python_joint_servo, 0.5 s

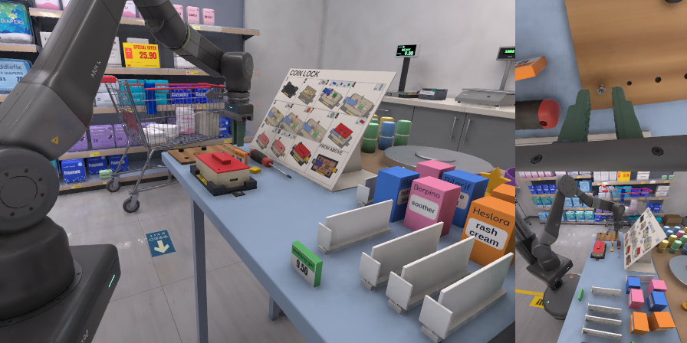R joints -57 46 62 0 71 36, 446 468 44, 0 0 -100, -35 94 0, 21. Torso joints 378. Base. Camera 370 -440 266, 14 93 -33, 99 -14 3
arm.servo_j([-0.989, 0.808, 1.090, 0.000, 1.243, 0.627])
arm.gripper.move(0.021)
torso.move(0.378)
base.move(0.000, 0.000, 0.000)

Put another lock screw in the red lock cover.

arm.servo_j([-0.988, 0.827, 1.110, 0.000, 1.202, 0.626])
